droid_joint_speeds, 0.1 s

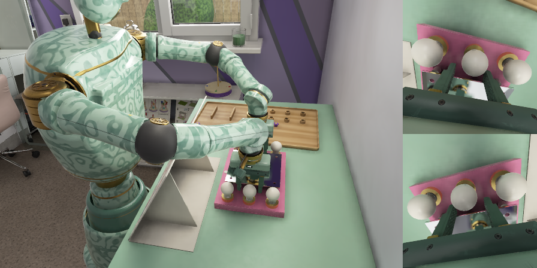R joints 96 19 -108 75 -110 80 124, 560 -93 59, 0 5 -100, -100 1 0, 53. L joints 91 21 -99 75 -119 87 120, 562 97 59, 1 -6 -100, 100 0 1, 53. Torso joints 274. Base. Camera 621 -779 700, -24 81 -54, 97 24 -7

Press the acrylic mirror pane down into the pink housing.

[0.00, 0.01, 0.00, 0.02, -0.01, 0.00, 0.01, 0.52, 0.00, 0.01, 0.00, 0.02, 0.00, 0.00, 0.01, 0.52, 0.000, 0.000, 0.000, 0.00]
